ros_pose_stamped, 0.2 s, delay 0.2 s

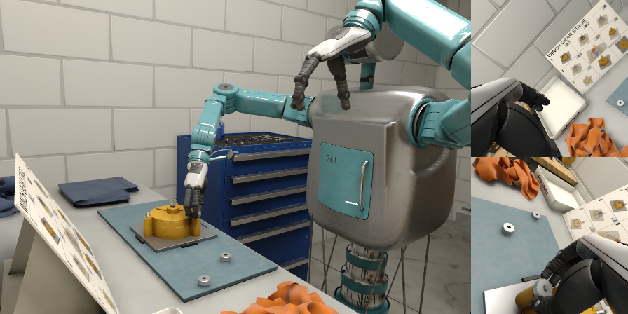R 526 -162 894, -1 0 -100, 67 75 -1, 26, tips 15 26 124, 21 67 125, 4 67 125. L 446 220 1212, 0 0 -100, -100 0 0, 96, tips 15 12 123, 21 -106 124, 4 -106 125. Base. Camera 903 709 1226, -49 -86 -18, -87 49 4
right_pose: {position: {x: 0.5260, y: -0.1617, z: 0.8937}, orientation: {x: -0.357, y: -0.934, z: 0.002, w: 0.004}}
right_gripper: {position: 0.0258}
right_thumb: {thumb_x: 0.0152, thumb_y: 0.0264, thumb_z: 0.1244}
right_index: {index_x: 0.0209, index_y: 0.0673, index_z: 0.1251}
right_middle: {middle_x: 0.0044, middle_y: 0.0671, middle_z: 0.1253}
left_pose: {position: {x: 0.4461, y: 0.2198, z: 1.2124}, orientation: {x: 0.707, y: -0.707, z: 0.000, w: 0.000}}
left_gripper: {position: 0.0960}
left_thumb: {thumb_x: 0.0152, thumb_y: 0.0120, thumb_z: 0.1231}
left_index: {index_x: 0.0212, index_y: -0.1057, index_z: 0.1242}
left_middle: {middle_x: 0.0041, middle_y: -0.1062, middle_z: 0.1253}
base: {forward: 0.0000, left: 0.0000, turn_left: 0.000}

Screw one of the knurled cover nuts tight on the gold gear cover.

right_gripper: {position: 0.0054}
right_thumb: {thumb_x: 0.0161, thumb_y: 0.0435, thumb_z: 0.1207}
right_index: {index_x: 0.0210, index_y: 0.0561, index_z: 0.1235}
right_middle: {middle_x: 0.0044, middle_y: 0.0595, middle_z: 0.1238}
base: {forward: 0.0000, left: 0.0001, turn_left: 0.000}
